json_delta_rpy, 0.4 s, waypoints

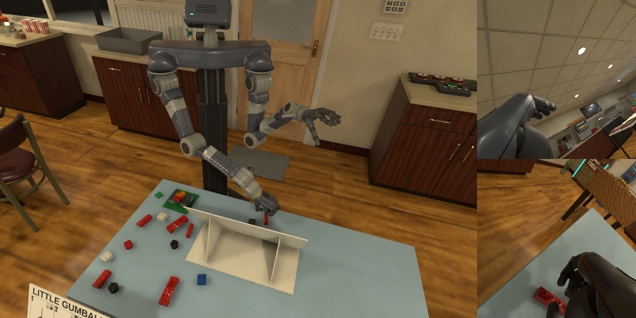R 465 219 36, 0 -1 -100, 19 98 -1, 14, tips 18 26 106, 17 68 107, 6 43 75, -10 40 66, -21 39 59. L 467 391 448, 89 24 -38, -36 -10 -93, 96, tips 15 12 123, 21 -106 124, 4 -106 125, -13 -107 122, -28 -104 102. Base. Camera 1244 -9 955, -78 10 -61, 10 99 3

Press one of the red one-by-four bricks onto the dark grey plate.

{"right": {"position": {"x": 2.0, "y": 1.5, "z": -7.0}, "rotation": {"roll": 0.3, "pitch": -0.3, "yaw": 0.2}, "thumb": {"thumb_x": -0.5, "thumb_y": -0.3, "thumb_z": -0.5}, "index": {"index_x": 0.0, "index_y": 0.1, "index_z": 0.0}, "middle": {"middle_x": 0.0, "middle_y": 0.5, "middle_z": -0.1}, "ring": {"ring_x": 0.0, "ring_y": -0.1, "ring_z": 0.0}, "little": {"little_x": 0.2, "little_y": 0.3, "little_z": 0.0}}, "left": {"position": {"x": -0.1, "y": -0.9, "z": 0.4}, "rotation": {"roll": 0.1, "pitch": 0.0, "yaw": 0.0}}, "base": {"forward": 0.1, "left": 0.0, "turn_left": 0.0}}
